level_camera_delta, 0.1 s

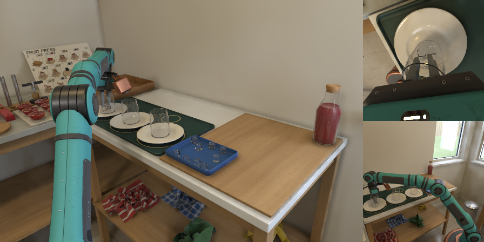R -390 443 1273, -10 99 -11, 70 15 70, 21. Camera 500, -2 40 92, 100 4 0

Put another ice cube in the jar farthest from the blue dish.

R499500500500500500497
